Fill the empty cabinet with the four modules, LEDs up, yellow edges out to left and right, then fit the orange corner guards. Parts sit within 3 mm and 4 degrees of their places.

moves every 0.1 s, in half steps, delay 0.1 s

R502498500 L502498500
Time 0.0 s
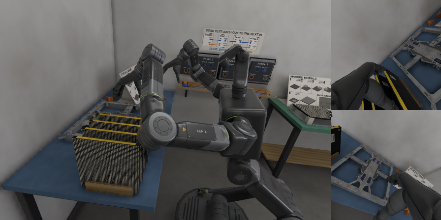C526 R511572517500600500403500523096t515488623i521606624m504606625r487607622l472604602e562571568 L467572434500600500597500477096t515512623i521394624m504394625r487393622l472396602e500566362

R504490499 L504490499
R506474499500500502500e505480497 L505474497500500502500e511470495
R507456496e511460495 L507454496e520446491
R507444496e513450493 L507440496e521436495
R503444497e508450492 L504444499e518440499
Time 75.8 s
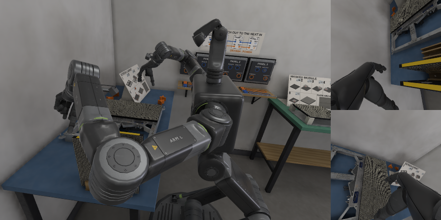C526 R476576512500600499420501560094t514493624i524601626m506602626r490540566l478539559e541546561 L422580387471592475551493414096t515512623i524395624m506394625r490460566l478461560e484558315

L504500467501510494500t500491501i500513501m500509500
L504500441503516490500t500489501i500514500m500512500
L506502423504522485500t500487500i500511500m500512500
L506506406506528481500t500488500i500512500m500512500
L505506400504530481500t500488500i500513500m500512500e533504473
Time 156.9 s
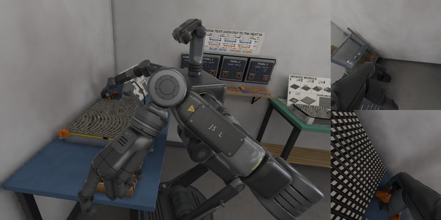C526 R386648604516586549402508516021t515522624i515572625m506544574r490540566l479539559e471569570 L482572316500600500572500569095t515508624i524399626m507399625r490460566l478461560e565565316

R491444469
R491446469
R494458474500500498500
R497472485
R498484491
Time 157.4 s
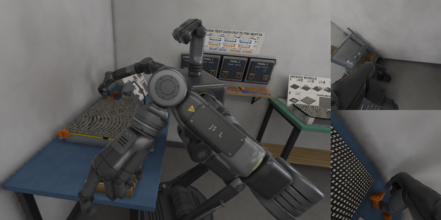C526 R384637597516585550402509516021t515522624i515572625m506544574r490540566l479539559e473565571 L482572316500600500572500569095t515508624i524399626m507399625r490460566l478461560e565565316

hold
hold
hold
R504504509
R506510518
R509520531
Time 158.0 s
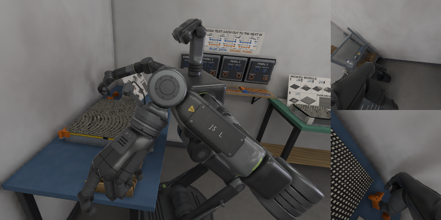C526 R384637599516585550402509517021t515522624i515572625m506544574r490540566l479539559e473565572 L482572316500600500572500569095t515508624i524399626m507399625r490460566l478461560e565565316

R510526535
R512536536
R508540527e494506492
R505542513
R501540504
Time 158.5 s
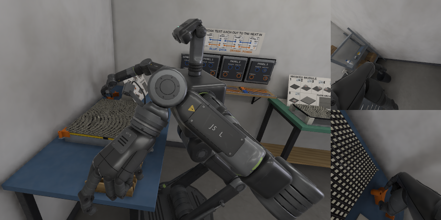C526 R386647606516585550402509516021t515522624i515572625m506544574r490540566l479539559e472568570 L482572316500600500572500569095t515508624i524399626m507399625r490460566l478461560e565565316

R502534500
R500522498
hold
R500502498
R500498500
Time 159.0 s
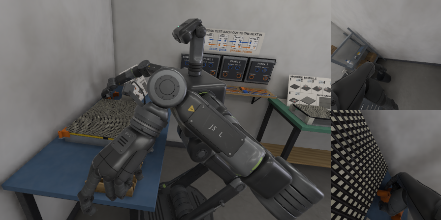C526 R386652606516585550402509516021t515522624i515572625m506544574r490540566l479539559e470570569 L482572316500600500572500569095t515508624i524399626m507399625r490460566l478461560e565565316

hold
Rt500502500i500499500
Rt500504500i500496500
hold
Rt500503500i500496500
Rt500503500i500496500
hold
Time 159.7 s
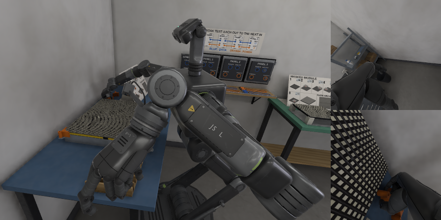C526 R386652606516585550402509516015t515526624i516568625m506544574r490540566l479539559e470570569 L482572316500600500572500569095t515508624i524399626m507399625r490460566l478461560e565565316

Rt500503500i500496500
Rt500503500i500496500
Rt500503500i500496500
Rt500503500i500496500
Rt499503500i500496500
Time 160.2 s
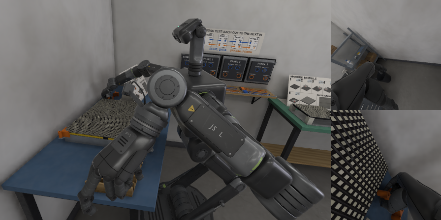C526 R386652606516585550402509516007t516530624i516562625m506544574r490540566l479539559e470570569 L482572316500600500572500569095t515508624i524399626m507399625r490460566l478461560e565565316

Rt499503500i500495500
Rt500502499i500497499
Rt501509498i501491497m500500498r500501498l500500498
Rt502514496i502488495m500500497r500500497
Rt502513496m500500497r500500497l501500497
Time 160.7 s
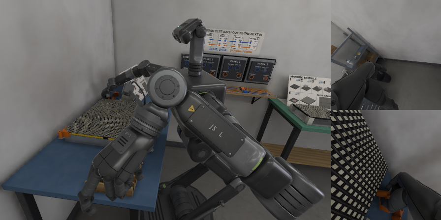C526 R386652606516585550402509516002t515534624i516557625m506544573r490540565l479539558e470570569 L482572316500600500572500569095t515508624i524399626m507399625r490460566l478461560e565565316

R500496500t501513496i502487496m500500497r500500497
R500488500m500500497r500500497l501500498
R500476498t501513496i502486495m500500497r500500497l500500498
R501454496500498500500t502515495i503485494m500500497r500500497l500500498
R503432497i503484494m500500497r500500497l500500498
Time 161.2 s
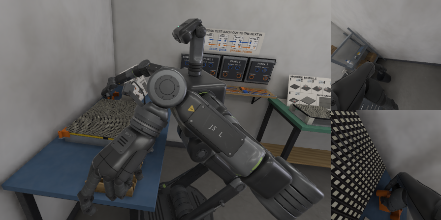C526 R386649606516585550402509516000t515535624i516556625m506544569r491540560l479539555e472568570 L482572316500600500572500569095t515508624i524399626m507399625r490460566l478461560e565565316

R504412491500496502500t502516495m500500497l500501498
R506404481500492502500i502484493m500500497r499501498l500501498
R510416463500490500500t502517494i502482492m500500497
R515434442500490500500t503519493i504480492m500501498r500501499l500501499
R521460419500488500500i504481492r500502499
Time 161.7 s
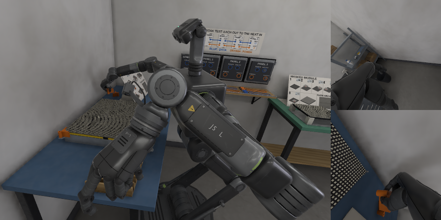C526 R388628601512586550401508510000t515535624i516556625m507544564r490541557l479540552e482563577 L483572316500600500572500569095t515508624i524399626m507399625r490460566l478461560e565565316

R526482403500488500500l500501499
R528494394500490500500t502519493m500500499
R530496388500490500500t504518493i496481490r500501499
R529498390500488500500t507517493i494480490
R530500388500488500500t510517493
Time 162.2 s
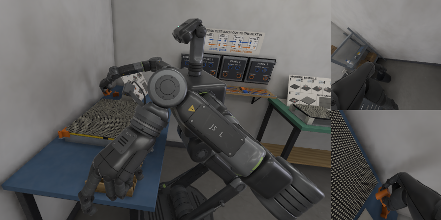C526 R395624574505585552400507500000t511538623i520556625m507545562r490543556l478542551e487564579 L482572316500600500572500569095t515508624i524399626m507399625r490460566l478461560e565565316

R531500390498488500500t511519493i501480491e485492494
R531498390498488500500e478490489
R531498392500490500500e471488485
R533500391500490500500e462488479
R533498391500488500500
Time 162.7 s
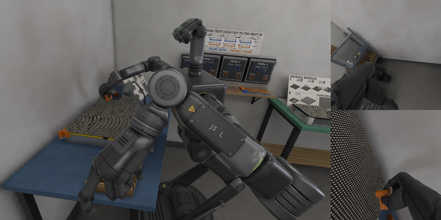C526 R402624545499585552401506489000t514536623i520556625m507545562r490543556l478542551e481561576 L483572316500600500572500569095t515508624i524399626m507399625r490460566l478461560e565565316

R533498393500488500500
R535498393498488500500t509520493
R537498392498488500500
R537496392500488502500e437482445
R537498393500490502500
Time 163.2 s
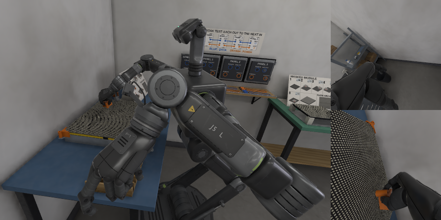C526 R411623517492586551403505478000t516536624i520556625m507545562r490543556l478542551e467558566 L482572316500600500572500569095t515508624i524399626m507399625r490460566l478461560e565565316

R539498394500488500500
R540498394498488500500
R540496394498488500500
R542498397500488500500t508520492e441490409
R543498399500488500500
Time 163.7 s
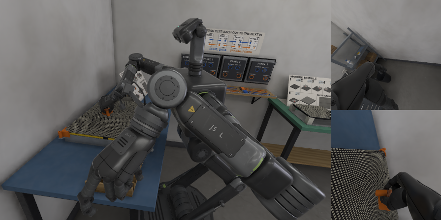C526 R421623488486586550405504468000t517536624i520556625m507545562r490543556l478542551e450556546 L482572316500600500572500569095t515508624i524399626m507399625r490460566l478461560e565565316

R546496398500488502500t506514495i499485494
R548496398498490502500t502508497i498491496
R549498400498488500500i499491497
R553498403498488500500t501512496i501490496e477490386
R555498402500488500500t501510497i501492498e488472372
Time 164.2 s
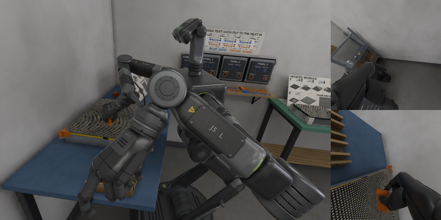C526 R433622461480586548409503458001t518535624i516556625m507545562r490543556l478542551e440555517 L482572316500600500572500570095t515508624i524399626m507399625r490460566l478461560e565565316

R557496404500488502500e502456367
R559494405498488502500t502512496i502490496e509468379
R560498407498488500500t502510497i502491497e513500388
R560498407498490500500i501492497e518510393
R557498412500490500500e520528402
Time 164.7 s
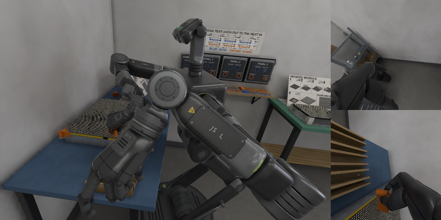C526 R448622435475586545414502449001t517535624i517556625m507545562r490543556l478542551e442551486 L483572315500600500572500569095t515508624i524399626m507399625r490460566l478461560e565565316

R553496420500490502500i501491497e516554422
R540498441498492502500t501511497e512564445
R527498461498494500500i501490497e510550465
R515498481t501509497i501491497e506528481
Re504510491
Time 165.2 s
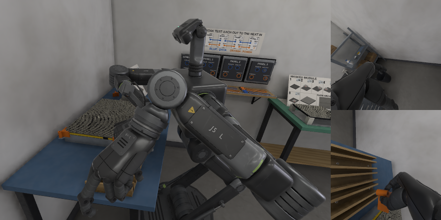C526 R459622418471586543418501443001t517535624i516557626m507545562r490543556l478542551e445562473 L482572316500600500572500569095t515508624i524399626m507399625r490460566l478461560e565564316

hold
hold
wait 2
R499498504
R499498506
hold
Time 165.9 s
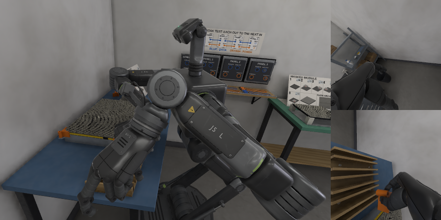C526 R459622418471586543418501443001t517535624i516556625m507545562r490543556l478542551e445562473 L482572316500600500572500569095t515508624i524399626m507399625r490460566l478461560e565564316

hold
hold
B497499500
B487495500
R503498503 B473489500
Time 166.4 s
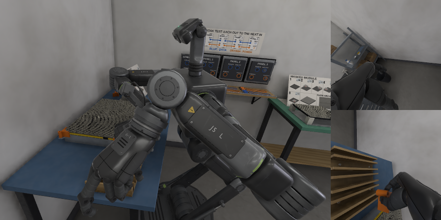C526 R460622419472586543418501443001t517535624i516556625m507545562r490543556l478542551e447562474 L483573316501600500572499569095t515508624i524399626m507399625r490460566l478461560e567564317

B459484500
B450481500
B446480500
B446479500
Rt500510497 B451481499
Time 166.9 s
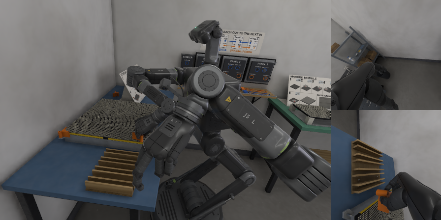C526 R484621436471586542418500443001t517535624i516556625m507545562r490543556l478542551e469562490 L508571333500600500572501569095t515508624i524399626m507399625r490460566l478461560e589564333

R492502498500500500500 B459484499
B472489500
B486495500
hold
hold
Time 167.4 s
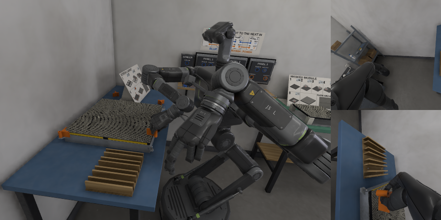C526 R495622444471586542418500443001t516535624i516556625m507545562r490543556l478542551e481562498 L519572341500600500572500569095t515508624i524399626m507399625r490460566l478461560e600564341

hold
hold
hold
hold
hold
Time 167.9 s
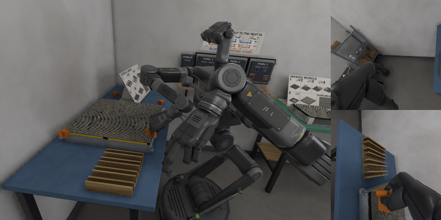C526 R495622444471586542418500443001t516535624i516556625m507545562r490543556l478542551e481562498 L518572341500600500572500569095t515508624i524399626m507399625r490460566l478461560e600564341

hold
R498510502500498500500e500512500
R495522503502494502500e500526500
R493540503503490503500e499544504
R491550502501490504500e499554506
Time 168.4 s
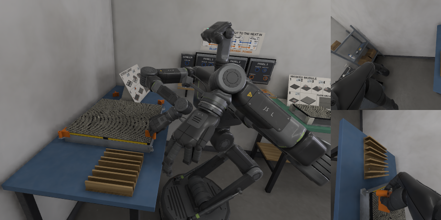C526 R493626443468585543420500440001t516535624i516556625m507545562r490543556l478542551e480567499 L518572340500600500572500569095t515508624i524399626m507399625r490460566l478461560e600564341

R491550504501490504500e500558510
R493544505502492502500e502554511
R495530505e504544509
R497518505e502532509
R497506505e503524507
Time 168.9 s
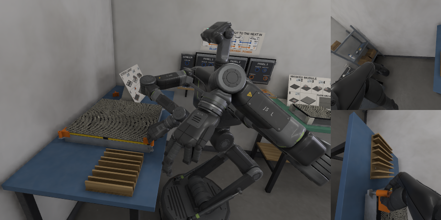C526 R492636444465584542423500436001t516535624i516556625m507545562r490543556l478542551e481580502 L518572340500600500572500569095t515508624i524399626m507399625r490460566l478461560e600564341

R497502503e503520505
hold
R500500502
hold
hold
R502498502e502508498
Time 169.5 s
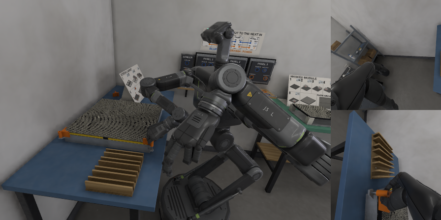C526 R491637444465584542423500436001t516535624i516556625m507545562r490543556l478542551e481582503 L518572340500600500572500569095t515508624i524399626m507399625r490460566l478461560e600564341

R502500502e504516501
R502502502e503522503
R502504502500500502500e503520503
R502512502e504518499
R502516502e504514499
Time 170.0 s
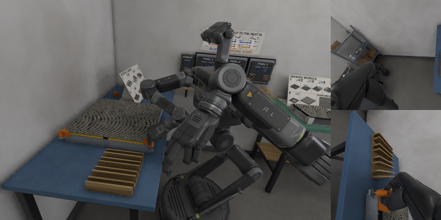C526 R491638444464584541423499436001t516535624i516556625m507545562r490543556l478542551e481587504 L518572340500600500572500569095t515508624i524399626m507399625r490460566l478461560e600564341

R502520502500498502500t503510497i502490496e506518499
R502518502i501491497e508522502
R502516502t502509497
R502512502
hold
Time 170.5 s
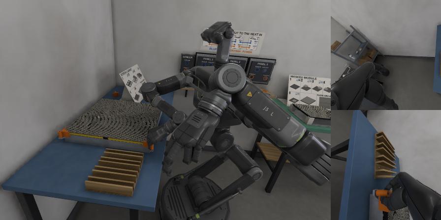C526 R491643444463583541424498435001t516535624i516557626m507545562r490543556l478542551e483591504 L518572340500600500572500569095t515508624i524399626m507399625r490460566l478461560e600564341

hold
hold
Rt501504499i501495498
Rt500499500i500499500
Ri500501500
Rt500498500i500502500
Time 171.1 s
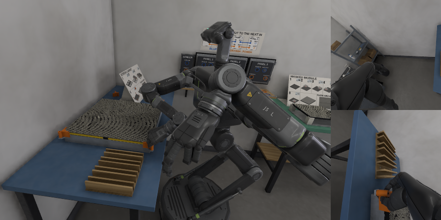C526 R492643444463583541424498435002t515534624i516558626m507545562r490543556l478542551e483591504 L518572340500600500572500569095t515508624i524399626m507399625r490460566l478461560e600564341

R500498502t500498500i500502500
Rt500497500i499502500
Rt500492500i499509499m500499504r500499504l500499503
Rt500489500i499512499
Rt500492500i500510500m500499508r500498507l501498506
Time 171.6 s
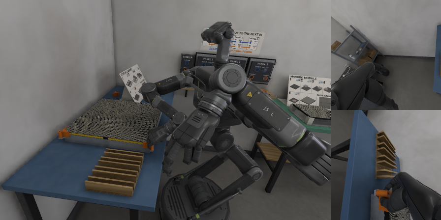C526 R492643444463583541424498435012t515528624i515565625m507544565r490542558l478541552e483591504 L518572340500600500572500569095t515508624i524399626m507399625r490460566l478461560e600564341

Rm500500505
Rm500500506r500500503l500500503
Rr500500502l500500502
R500496502m500500503r500500502l500500502
hold
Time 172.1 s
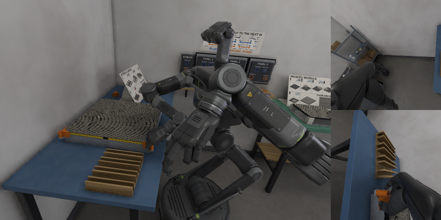C526 R492643444463583541424498435021t515522624i515572625m507544573r490541564l479540558e483591504 L518572340500600500572500569095t515508624i524399626m507399625r490460566l478461560e600564341

R500484502r500500501
R502468502
R500448502
R500434502
R500440502
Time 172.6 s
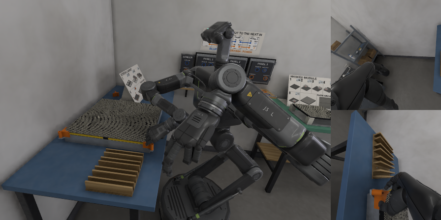C526 R491635444463583541424498435021t515522624i515572625m507544574r490541565l479539559e481585504 L518572340500600500572500569095t515508624i524399626m507399625r490460566l478461560e600564341

R500470502e498476491
hold
hold
hold
R491494514498506498500e495484505
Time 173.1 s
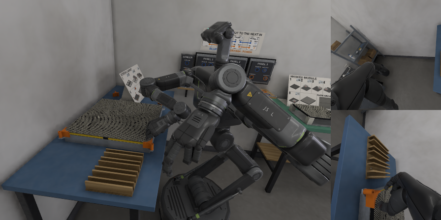C526 R491630444463583541424498435021t515522624i515572625m507544574r490541565l479539559e480582504 L518572340500600500572500569095t515508624i524399626m507399625r490460566l478461560e600564341

R478486532497514497500e487464520
R463478553495522497500e479442540
R454472569493530494500e477426556
R449472581491536494500e478416569
R451476583489538493500e489416567
